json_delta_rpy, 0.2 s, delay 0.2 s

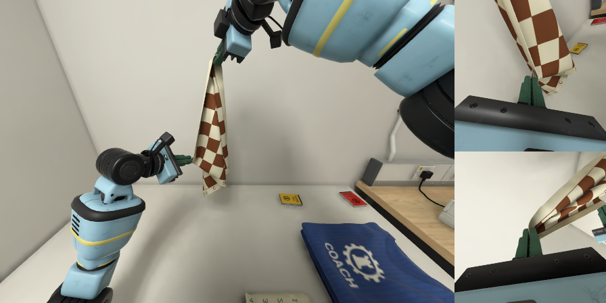R 632 25 1494, 75 46 -48, -53 -2 -85, 2. L 602 135 1196, 81 -47 -36, -58 -50 -64, 2. Base. Head 0 25. Camera 147 0 1441, 91 0 -42, 0 -100 0

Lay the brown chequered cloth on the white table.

{"right": {"grip": 0.00}, "left": {"position": {"x": -0.6, "y": -3.5, "z": 2.7}, "grip": 0.20}}
